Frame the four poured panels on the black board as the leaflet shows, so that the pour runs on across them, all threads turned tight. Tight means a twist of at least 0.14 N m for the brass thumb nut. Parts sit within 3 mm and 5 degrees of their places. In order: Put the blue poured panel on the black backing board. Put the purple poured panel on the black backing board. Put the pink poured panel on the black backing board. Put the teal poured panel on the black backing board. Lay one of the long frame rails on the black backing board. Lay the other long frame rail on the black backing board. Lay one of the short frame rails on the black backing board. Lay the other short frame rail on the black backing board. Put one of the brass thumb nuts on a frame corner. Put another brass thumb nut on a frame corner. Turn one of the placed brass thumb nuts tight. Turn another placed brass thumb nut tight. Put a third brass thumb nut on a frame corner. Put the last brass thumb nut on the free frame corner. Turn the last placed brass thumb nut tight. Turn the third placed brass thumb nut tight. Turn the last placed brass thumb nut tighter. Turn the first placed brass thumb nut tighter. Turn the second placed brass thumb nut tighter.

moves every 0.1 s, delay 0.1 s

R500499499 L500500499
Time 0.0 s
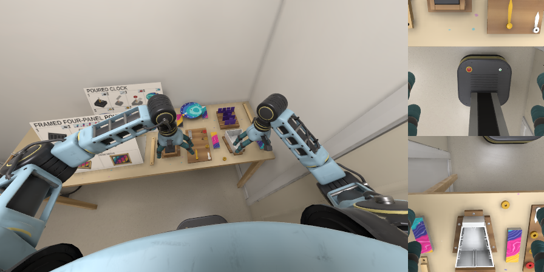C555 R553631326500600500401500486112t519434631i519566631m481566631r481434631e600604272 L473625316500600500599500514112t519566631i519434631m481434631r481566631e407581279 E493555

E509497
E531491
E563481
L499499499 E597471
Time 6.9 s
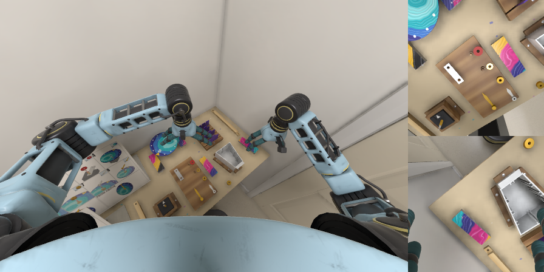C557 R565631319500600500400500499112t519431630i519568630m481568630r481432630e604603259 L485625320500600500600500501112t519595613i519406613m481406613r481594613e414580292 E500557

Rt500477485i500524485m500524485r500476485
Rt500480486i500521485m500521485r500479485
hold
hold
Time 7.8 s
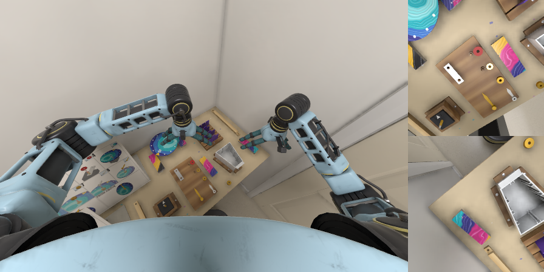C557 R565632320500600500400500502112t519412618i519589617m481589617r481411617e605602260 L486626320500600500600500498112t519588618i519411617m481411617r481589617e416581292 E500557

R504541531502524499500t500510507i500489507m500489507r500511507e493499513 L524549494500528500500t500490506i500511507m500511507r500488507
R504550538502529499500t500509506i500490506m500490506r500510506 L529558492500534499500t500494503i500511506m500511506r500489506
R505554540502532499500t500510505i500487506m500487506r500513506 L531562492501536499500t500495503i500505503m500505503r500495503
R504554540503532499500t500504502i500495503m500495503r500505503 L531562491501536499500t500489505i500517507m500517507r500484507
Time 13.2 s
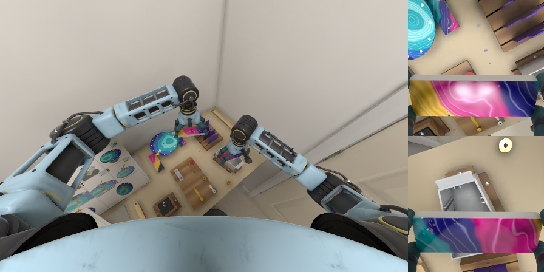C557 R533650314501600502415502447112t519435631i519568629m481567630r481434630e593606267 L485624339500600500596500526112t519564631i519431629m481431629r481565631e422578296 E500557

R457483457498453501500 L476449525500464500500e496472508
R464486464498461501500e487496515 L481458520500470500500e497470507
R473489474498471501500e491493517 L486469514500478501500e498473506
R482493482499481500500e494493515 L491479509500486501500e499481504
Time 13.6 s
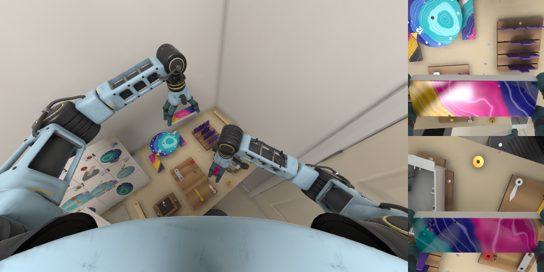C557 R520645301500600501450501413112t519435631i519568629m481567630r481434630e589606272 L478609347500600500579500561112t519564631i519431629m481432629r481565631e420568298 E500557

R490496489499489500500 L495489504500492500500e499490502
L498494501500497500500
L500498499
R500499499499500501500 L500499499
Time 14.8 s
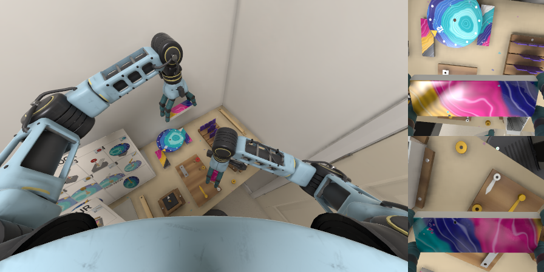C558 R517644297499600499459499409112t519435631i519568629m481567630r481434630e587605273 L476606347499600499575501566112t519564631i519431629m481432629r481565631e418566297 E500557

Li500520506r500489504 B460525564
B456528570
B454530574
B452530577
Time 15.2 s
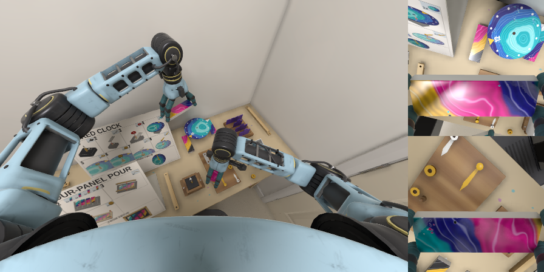C557 R517644298500600500459500409112t519435631i519568630m481567630r481434630e588605274 L477606348500600500575500566112t519565631i519432629m481432629r481566631e420566298 E500557

B452530577
R501500499 B453529575
B457527570
B461525562
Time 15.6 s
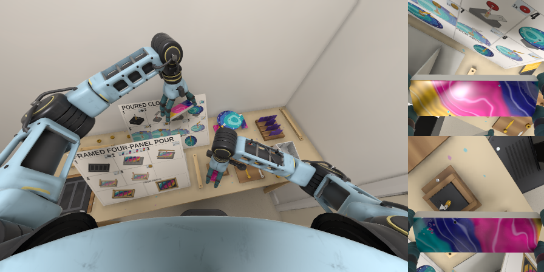C557 R518644298500600500459500409112t519435631i519568630m481567630r481434630e589605275 L477606348500600500575500566112t519565631i519432629m481432629r481566631e421566299 E500557

B467521553
B474517542
B482512530
B490507517
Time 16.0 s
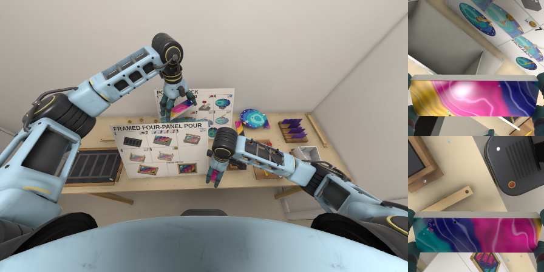C557 R518644299500600500459500409112t519435631i519568630m481567630r481434630e589605275 L477606349500600500575500566112t519565631i519432629m481432629r481566631e422566300 E500557

B497504506
B500506500
B501512499
B500519500
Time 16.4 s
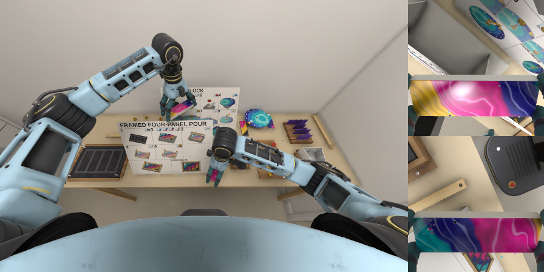C557 R517645298500600500459500409112t519435631i519568630m481567630r481434630e586605274 L476606348499600500575501566112t519565631i519432629m481432629r481566631e418566298 E500557

B500526500
Ri500480506 B500532500
Lm500519506r500489503 B500538500
B500544501
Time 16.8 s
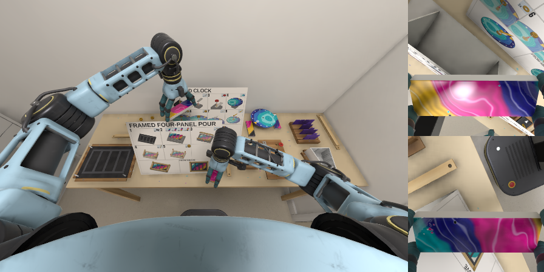C557 R517644298500600500459500409112t519435631i519568630m481567630r481434630e588605275 L477606348500600500575500566112t519565631i519432629m481432629r481566631e420566299 E500557

B500549501
B500553500
B500557500
B500561501
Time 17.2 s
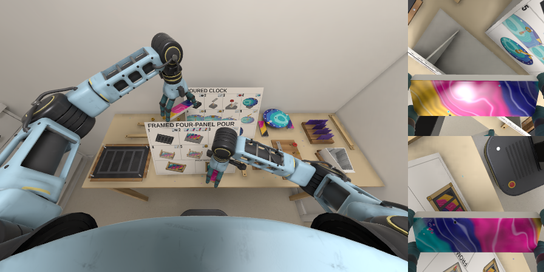C557 R517644298500600500459500409112t519435631i519568630m481567630r481434630e588605274 L477606348500600500575500566112t519565631i519432630m481432630r481566631e419566299 E500557

B500564501
B500566501
B500568500
B500569500
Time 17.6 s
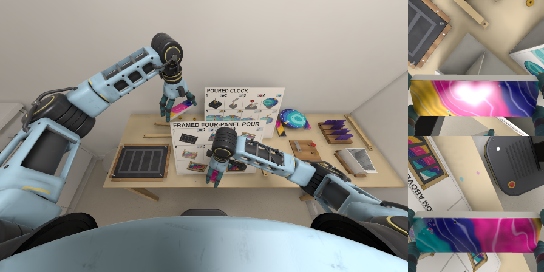C557 R517644298500600500459500409112t519435631i519568630m481567630r481434630e588605274 L477606348500600500575500566112t519565631i519432630m481432630r481566631e420566299 E500557

B500569501
B500568501
B500566501
B500564500
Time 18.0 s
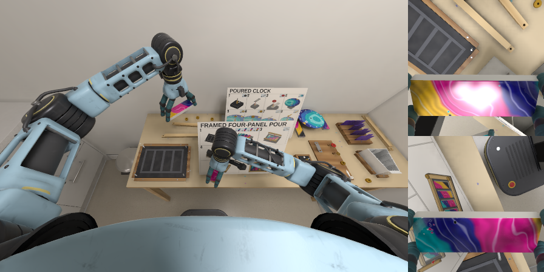C557 R518644298500600500459500409112t519435631i519568630m481567630r481434630e592605274 L477606348500600500575500566112t519565631i519432630m481432630r481566631e424566299 E500557

B500561500
B500558500
B500554501
B500550501
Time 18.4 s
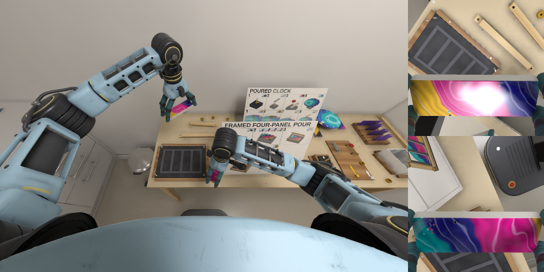C557 R518644298500600500459500409112t519435631i519568630m481567630r481434630e589605274 L477606348500600500575500566112t519565631i519432630m481432630r481566631e421566299 E500557

B500545501
Rr500512504 B500539500
B500533500
B500527500
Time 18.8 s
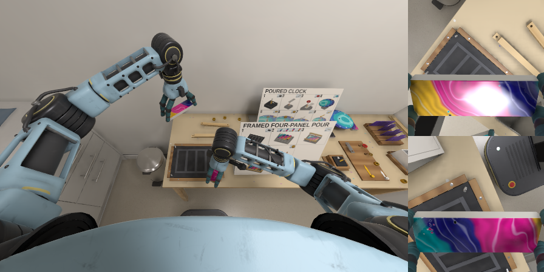C557 R518644298500600500459500409112t519435630i519568630m481567630r481434631e591605274 L477606348500600500575500566112t519565631i519432630m481432630r481566631e423566299 E500557

B500520500
B500513500
B500507500
hold
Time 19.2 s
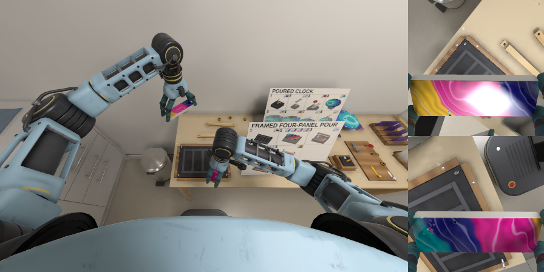C557 R518644298500600500459500409112t519435630i519568630m481567630r481434631e589605274 L477606348500600500575500566112t519565631i519432630m481432630r481566631e421566299 E500557

hold
hold
hold
hold
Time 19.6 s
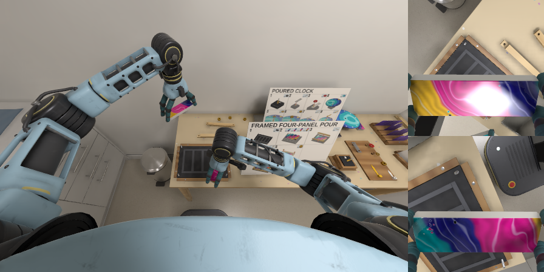C557 R517644298500600500459500409112t519435630i519568630m481567630r481434631e588605274 L477606348500600500575500566112t519565631i519432630m481432630r481566631e420566299 E500557

R493507505500497500500 L496507499500493500500
R486517513500493501500 L493516499500484500500
R476531525500487501500 L488530499500471500500
R467542533500482502500 L484541499500461500500
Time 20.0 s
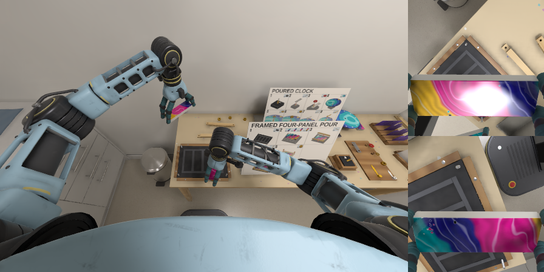C557 R513650303500600499465499406112t519435630i519568630m481567630r481434631e584605277 L475611348500600500563500577112t519565631i519432630m481432630r481566631e418568298 E500557

R462549539501479502500 L480549499500453500500
R460550539501478503500 L479552499500450500500
R464545536502480503500 L479552498501450500500t499485504i501520506
R470537530502483503500 L481550498501452500500
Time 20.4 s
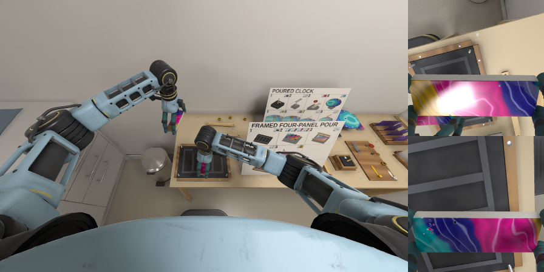C557 R500667316498600498490498401112t519435630i519568630m481567630r481434631e569604282 L468629348500600499510501599112t519565631i519432630m481432630r481566631e415576293 E500557

R479527522503488503500 L484543498501458501500
R486518514502492502500 L487535498500466501500
R493510507502496502500 L491525498500475500500
L494516498500483500500
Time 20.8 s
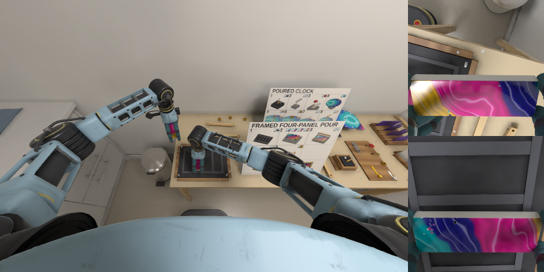C557 R494675322497600499502499400112t519435630i519568630m481567630r481434631e560603284 L463643348500600499466501594112t518565631i519432630m481432630r481566631e414582290 E500557

L497508499
Rt500514504r500511503
hold
hold
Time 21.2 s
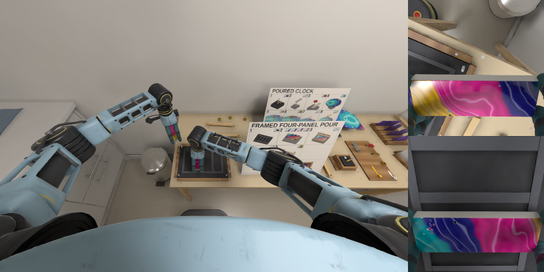C557 R494675322496600500502500400112t519435631i519568630m481567630r481434630e560603284 L462645348500600499459501591112t518565631i519432630m481432630r481566631e413583289 E500557

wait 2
L502499499
hold
L502498499
hold
